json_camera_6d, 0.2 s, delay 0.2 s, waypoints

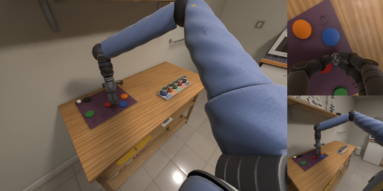R -216 37 808, 1 78 63, 21 62 -76, 19, tips 0 -22 177, 15 20 178, -15 20 178. Base. Head -24 40. Camera 628, 0 -76 -64
{"arm": {"position": [-0.216, 0.037, 0.808], "rotation": [0.978, -0.139, 0.153, 0.206, 0.616, -0.760], "gripper": 0.019, "thumb": [0.000, -0.022, 0.177], "index": [0.015, 0.020, 0.178], "middle": [-0.015, 0.020, 0.178]}, "base": [0.000, 0.000, 0.000], "head": [-0.422, 0.695]}

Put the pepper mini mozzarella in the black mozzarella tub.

{"arm": {"position": [-0.112, -0.021, 0.837], "rotation": [0.957, -0.195, 0.216, 0.291, 0.601, -0.745], "gripper": 0.004, "thumb": [0.000, -0.015, 0.174], "index": [0.015, 0.014, 0.176], "middle": [-0.015, 0.016, 0.177]}, "base": [0.000, 0.001, 0.000], "head": [-0.422, 0.694]}
